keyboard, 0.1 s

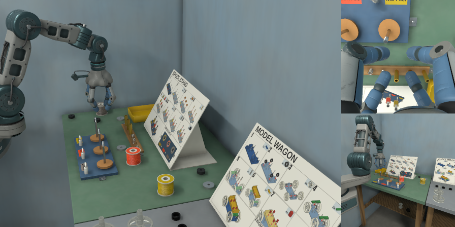R -294 584 1480, 0 100 0, 45 0 89, 44, tips 0 -31 158, 32 0 158, 0 31 158, -31 0 157. Base. Camera 1544, 0 39 92, 100 0 0

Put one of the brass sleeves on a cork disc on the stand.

> d16 f6 w23 q1
